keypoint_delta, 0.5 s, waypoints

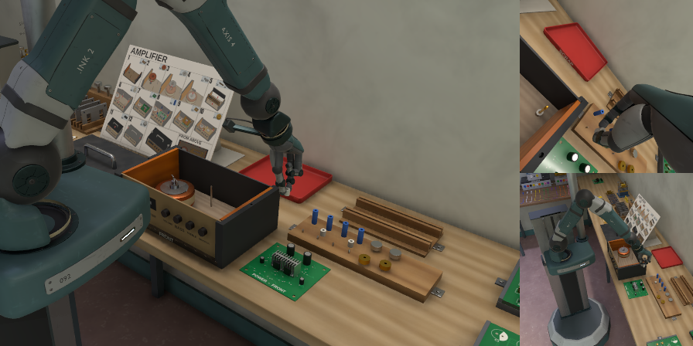R 86 574 1000, 5 98 -20, 61 13 79, 1, tips 15 35 124, 16 58 125, 7 44 68. Base. Camera 722, 2 48 88, 100 -5 0

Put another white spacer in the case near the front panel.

R387501467504498491495499486t501506498i501495499m500500498 B500500500
